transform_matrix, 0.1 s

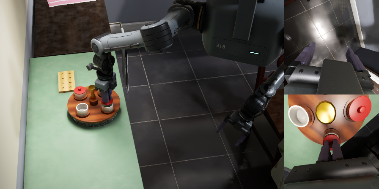R 300 -498 980, 0 0 -100, -99 15 0, 12. L 161 34 789, 26 -38 -89, -15 -92 35, 94. Base. Camera 1464 86 2193, -69 -25 -68, -34 94 0
right matrix: -0.153 -0.988 0.003 0.300 -0.988 0.153 0.002 -0.498 -0.002 -0.003 -1.000 0.980; gripper: 0.012
left matrix: 0.953 -0.152 0.264 0.161 -0.042 -0.923 -0.383 0.034 0.302 0.354 -0.885 0.789; gripper: 0.094
base: 0.000 0.000 0.000

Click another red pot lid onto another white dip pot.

right matrix: -0.151 -0.988 0.004 0.300 -0.988 0.151 0.001 -0.499 -0.002 -0.004 -1.000 0.975; gripper: 0.000
left matrix: 0.953 -0.152 0.264 0.162 -0.042 -0.923 -0.383 0.034 0.302 0.354 -0.885 0.789
